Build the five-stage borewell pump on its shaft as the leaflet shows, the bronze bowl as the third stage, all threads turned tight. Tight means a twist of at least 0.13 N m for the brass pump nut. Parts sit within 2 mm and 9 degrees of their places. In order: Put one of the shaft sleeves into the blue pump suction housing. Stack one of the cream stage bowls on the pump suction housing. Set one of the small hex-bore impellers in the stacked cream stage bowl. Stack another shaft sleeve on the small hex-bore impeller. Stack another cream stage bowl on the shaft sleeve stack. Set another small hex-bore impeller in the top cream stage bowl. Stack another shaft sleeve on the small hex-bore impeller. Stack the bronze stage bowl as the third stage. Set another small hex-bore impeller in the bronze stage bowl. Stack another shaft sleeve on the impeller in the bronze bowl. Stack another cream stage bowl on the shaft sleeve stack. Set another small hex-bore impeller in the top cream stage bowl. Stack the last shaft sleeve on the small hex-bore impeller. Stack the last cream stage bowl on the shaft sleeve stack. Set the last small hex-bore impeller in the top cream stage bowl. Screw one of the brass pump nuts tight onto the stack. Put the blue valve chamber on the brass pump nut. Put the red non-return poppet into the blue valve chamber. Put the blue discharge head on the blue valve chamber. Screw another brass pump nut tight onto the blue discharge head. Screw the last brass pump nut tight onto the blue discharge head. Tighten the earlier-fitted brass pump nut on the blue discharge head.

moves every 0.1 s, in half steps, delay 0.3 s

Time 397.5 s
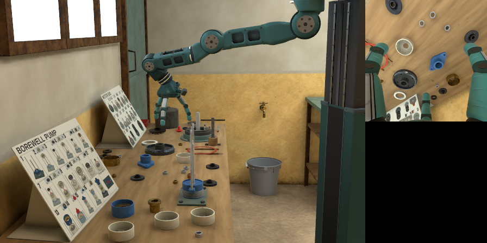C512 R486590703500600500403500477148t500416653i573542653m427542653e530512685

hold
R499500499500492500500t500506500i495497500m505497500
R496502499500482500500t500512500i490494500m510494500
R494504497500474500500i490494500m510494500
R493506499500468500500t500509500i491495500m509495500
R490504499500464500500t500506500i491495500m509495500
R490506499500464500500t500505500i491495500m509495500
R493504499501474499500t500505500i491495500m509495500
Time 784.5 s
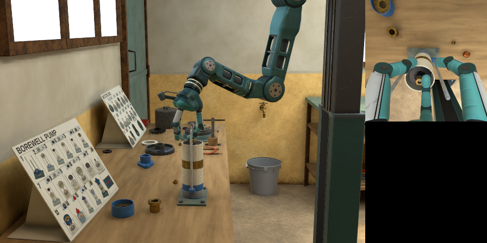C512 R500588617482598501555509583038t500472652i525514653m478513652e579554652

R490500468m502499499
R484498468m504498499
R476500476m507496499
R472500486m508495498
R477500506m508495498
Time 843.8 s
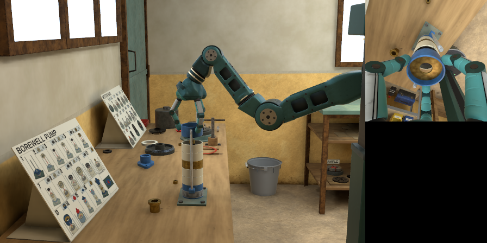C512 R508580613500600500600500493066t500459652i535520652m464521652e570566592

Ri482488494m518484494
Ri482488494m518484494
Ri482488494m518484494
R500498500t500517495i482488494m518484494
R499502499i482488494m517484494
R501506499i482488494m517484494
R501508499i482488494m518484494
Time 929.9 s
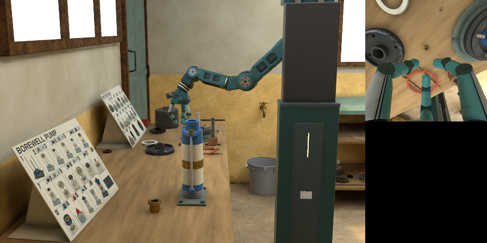C512 R497611789500600500596500527032t500476652i521512653m479512652e576559770

R500506500
R500520497e500518500
R500534497e500536500
R500540500e500544500
R500536503e500542500
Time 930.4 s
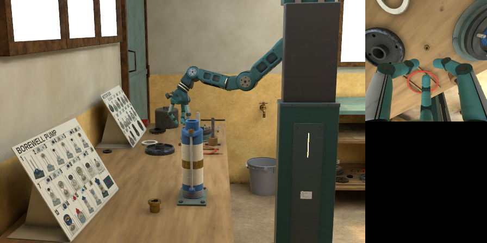C512 R497611788500600500596500527032t500476652i521512653m479512652e576559770

R500524503e500528500
hold
hold
R501500499
hold
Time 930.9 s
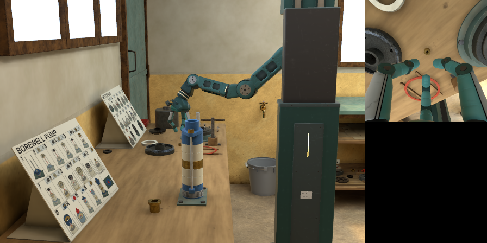C512 R497620788500600500596500527032t500476652i521512653m479512652e575569770

hold
R499516504500490500500
R499534507500480500500
R497542509500476500500
R496544510500476500500
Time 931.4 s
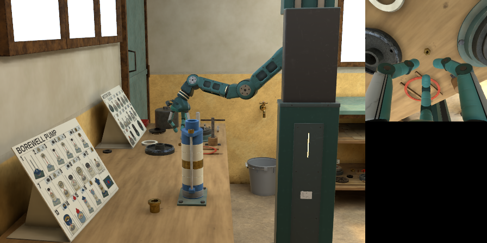C512 R497621788500600500596500528032t500476652i521512653m479512652e576569770

R497546509500480500500
R497544506499488501500
R497536503499494501500
R499528501
R500514500
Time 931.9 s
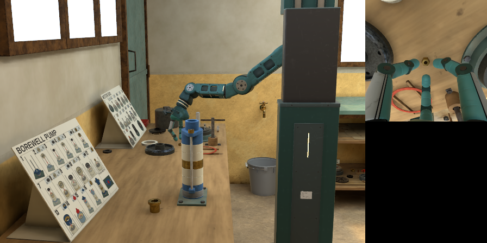C512 R496633790500600500589500547032t500476652i521512653m479512652e572564774

hold
R500500500
hold
hold
Rt500502500i497498500m502499500
Rt500504500i495497500m504498500
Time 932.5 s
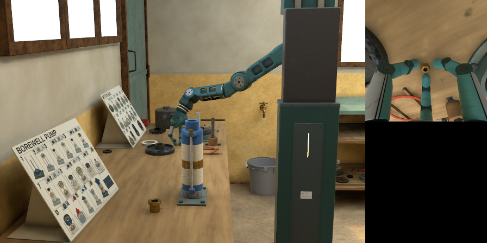C512 R496638791500600500588500548032t500476652i521512653m479512652e569560775

Rt500504500
Rt500504500i495497500m504497500
Rt500504500i495497500m504497500
Rt500504500i495497500m504497500
Rt500504500i495497500m504497500
Rt500504500i495497500m505497500
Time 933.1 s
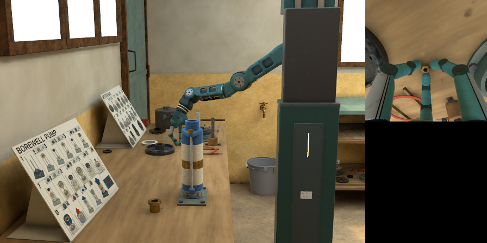C512 R496638791500600500588500548021t500481652i516509653m483510653e569560775

Rt500501499i497498498m503498498
Rt500505497i492495495m508495495
Rt500509495i487492491m513493492
Rt500511495i486492491m514492492
R500494500
R500468500
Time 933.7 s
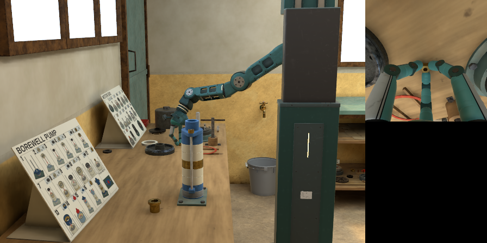C512 R496638791500600500588500548014t500484652i512507653m487508653e569560775

R504440499
R513420496
R523410491
R537412486
R548416483
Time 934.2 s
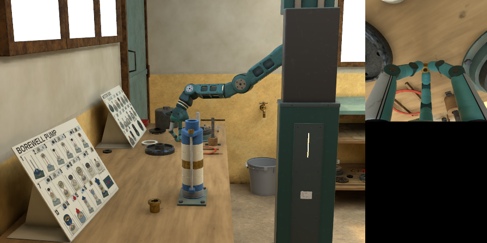C512 R496631791500600500588500548012t500485652i511506652m487507652e572564774

R554418480500498497500
R555420478
R558428476
R562436474499498499500
R561454476
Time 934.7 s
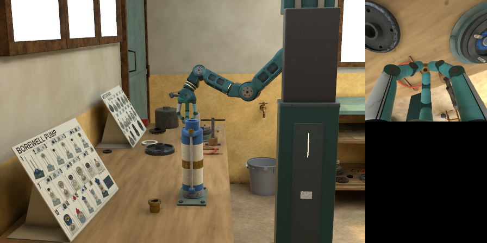C512 R506607787499600500588501548012t500485652i511506652m487507652e579572771

R554472480
R531488488
hold
hold
hold
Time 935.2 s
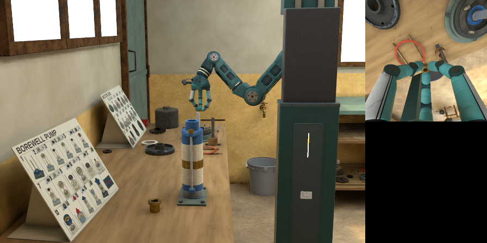C512 R522592781499600500587501549012t500485652i511506652m487507652e585577769

R500498500
hold
R500496500
R500486500e499486501
R500472500e500470500
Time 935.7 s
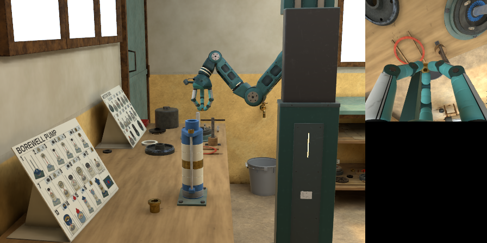C512 R523592780500600500587500549012t500485652i511506652m487507652e585577769

R500460500i488493493e500458500
R500450500e496454501
R500448500e494454503
R500454500e497458500
R501460499e500460500
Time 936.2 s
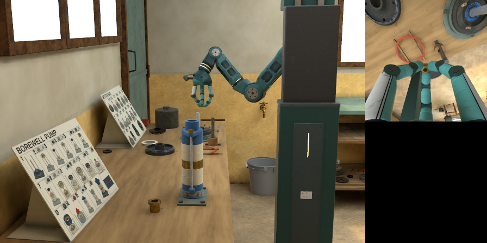C512 R523586780500600500587500549012t500485652i511506652m487507652e585572769

R501462499e501460499
R500460500e500458500
R500458500e500458500
R500460500e500458500
R501462501e501460499
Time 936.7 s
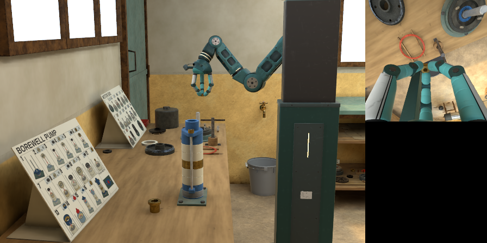C512 R523573780500600500587500549012t500485652i511506652m487507652e584560769

R501468501e504462499
R500480500m513491492e506474497
Rm513491492
Rm513491492
Rm512491493
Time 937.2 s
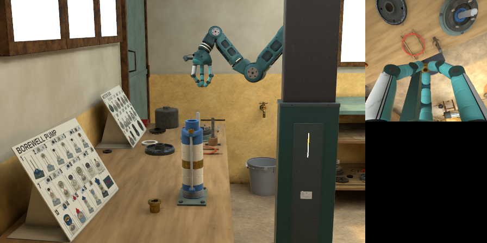C512 R523563780500600500587500549012t500485652i511506652m487507652e585549769

Rm512491493
Rm512491493
Rm512491492 B499500500
Rm512491492 B494500500
Rm512491492 B487500500
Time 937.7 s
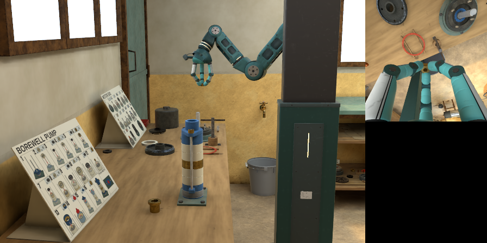C512 R523562780500600500587500549012t500485652i511506652m487507652e585547769

Rm512491493 B479500501
Ri488492493m512491493 B472500502
Rm512491493 B465500502
Rm512491493 B459500502
Rm512491493 B453500502
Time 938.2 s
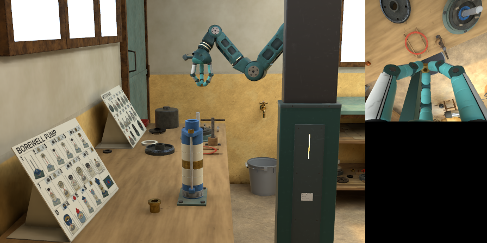C512 R523562774500600499587501549012t500485652i511506652m487507652e584547764

Ri488492493m512491493 B448500503
Ri488492493m512491493 B443500503
Ri488492493m512491493 B439500503
Ri488492493m512491493 B435500504
Ri488492493m512491493 B432500504
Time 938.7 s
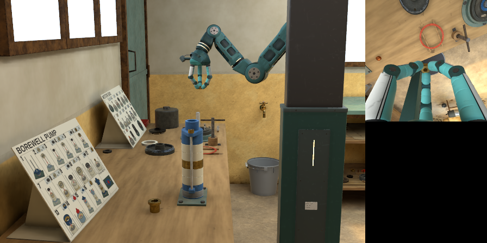C512 R519562748500600499587500550012t500485652i511506652m487507652e581547740

Ri488492493m512491493 B431500504
Ri488492493m512491493 B430500504
Ri488492493m512491493 B429500504
Ri488492493m512491493 B429500503
Ri488492493m512491493 B431499504
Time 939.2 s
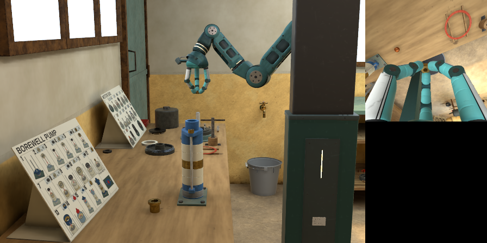C512 R515562709500600500586500551012t500485652i511506652m487507652e577547704

Ri488492493m512491493 B433499504
Ri488492493m512491493 B435500501
Ri488492493m512491493 B439500500
Ri488492493m512491493 B443500503
Ri488492493m512491493 B447500503
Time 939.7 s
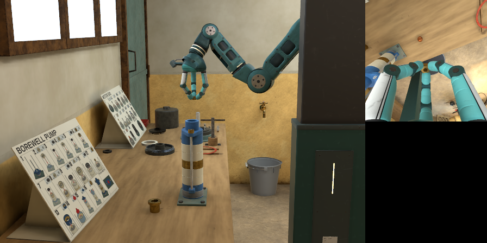C512 R511562669500600500585500552012t500485652i511506652m487507652e573547665

Ri488492493m512491493 B453500502
Ri488492493m512491493 B459500502
Ri488492493m512491493 B465500502
Ri488492493m512491493 B472500502
Ri488492493m512491493 B479500501
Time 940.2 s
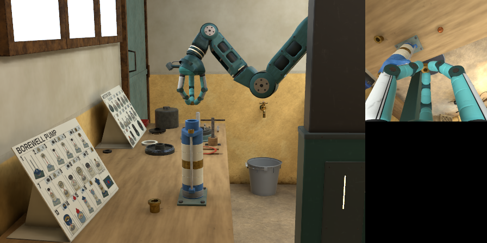C512 R509562639500600500585500553012t500485652i511506652m487507652e571547634

Ri488492493m512491493 B486500501
Ri488492493m512491493 B493500500
Ri488492493m512491493
Ri488492493m512491493
Ri488492493m512491493
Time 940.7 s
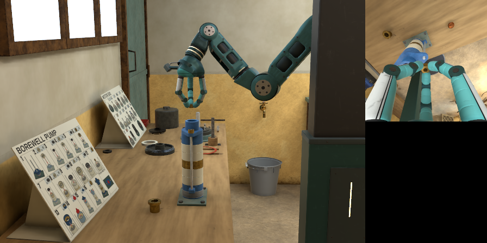C512 R507562626500600500584500553012t500485652i511506652m487507652e570547619

Ri488492493m512491493
Ri488492493m512491493
Ri488492493m512491493
Ri488492493m511491493
Ri488492493m511491493
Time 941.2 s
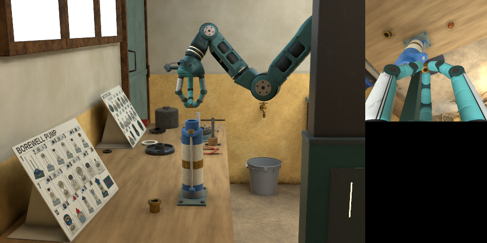C512 R508562627500600500585500553012t500485652i511506652m487507652e570547619

Ri488492493m511491493
Ri488492493m511490493
R503510494i488492493m511490493
R507522487500498500500i488492493m511490493
R508530486i488492493m511490493
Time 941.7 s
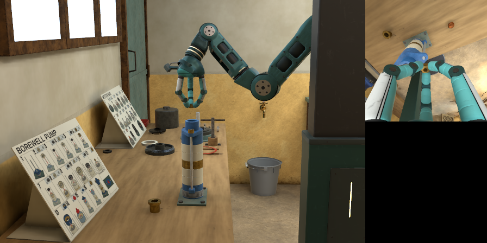C512 R508562627500600500585500553012t500485652i511506652m487507652e570547619

R506532491i488492493m511490493
R501522499i488492493m511490493
Ri488492493m511490493
Ri488492493m511490493
R500500500i488492493m511490493
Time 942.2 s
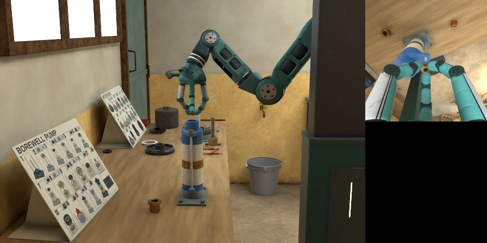C512 R509569625500600500584500554012t500485652i511506652m487507652e573550617

Ri488492493m511490493
Ri488492493m511490493
R500502500i488492493m511490493
R500506500t500510495i488492493m511490493
R500510500i488492493m511490493
R500510500i488492493m511490493
R500510500i488492493m511490493
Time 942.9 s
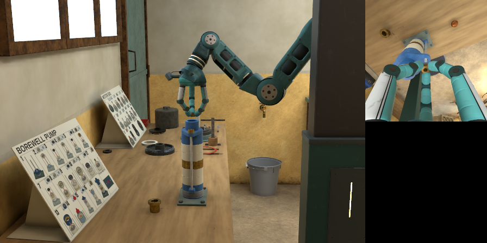C512 R509569625500600500584500554012t500485652i511506652m487507652e574551617

R500510500i488492493m511490493
R500510500i488492493m511490493
R500510500i488492493m511490493
R501510501i488492493m511490493
R501510501i488492493m511490493
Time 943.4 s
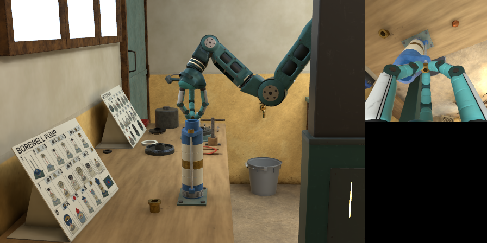C512 R509572625500600500584500554012t500485652i511506652m487507652e575551616

R500510500i488492493m511490493
R500510500i488492493m511490493
R501510499i488492493m511490493
R501510499i488492493m511490493
R500510500i488492493m511490493
